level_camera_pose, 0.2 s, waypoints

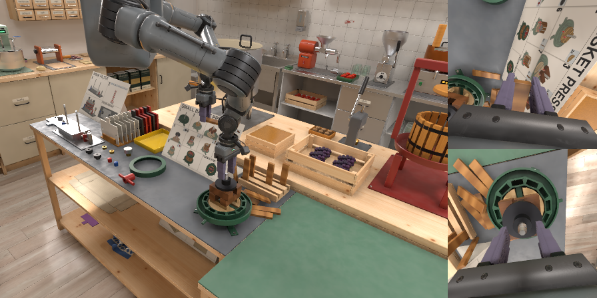R 43 613 985, 1 100 0, -63 0 -77, 48. L -57 537 1331, 0 100 0, 49 0 87, 29. Base. Camera 817, 3 46 89, 100 -5 0
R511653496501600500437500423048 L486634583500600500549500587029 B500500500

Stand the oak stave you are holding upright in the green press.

R505648501500600501437501422048 L491627583500600500549500587000
